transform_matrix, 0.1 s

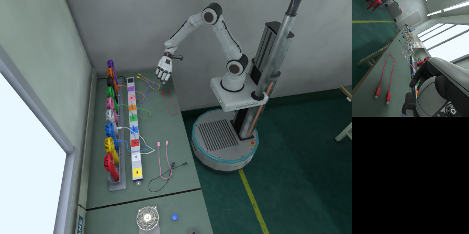R 551 -159 90, 49 23 -84, 12 94 32, 6, tips 25 47 154, 25 87 157, 9 61 105, -14 57 94, -31 55 85. Base. Camera 730 1027 1137, -15 -62 -77, -97 24 -1
matrix: -0.866 0.116 0.486 0.551 0.256 0.939 0.231 -0.159 -0.429 0.325 -0.843 0.090; gripper: 0.006; thumb: 0.025 0.047 0.154; index: 0.025 0.087 0.157; middle: 0.009 0.061 0.105; ring: -0.014 0.057 0.094; little: -0.031 0.055 0.085
base: 0.000 0.000 0.000

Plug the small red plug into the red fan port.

matrix: -0.896 -0.013 0.444 0.547 0.101 0.968 0.231 -0.155 -0.433 0.252 -0.866 0.087; thumb: 0.025 0.046 0.154; index: 0.024 0.087 0.156; middle: 0.008 0.062 0.105; ring: -0.014 0.057 0.093; little: -0.031 0.056 0.084
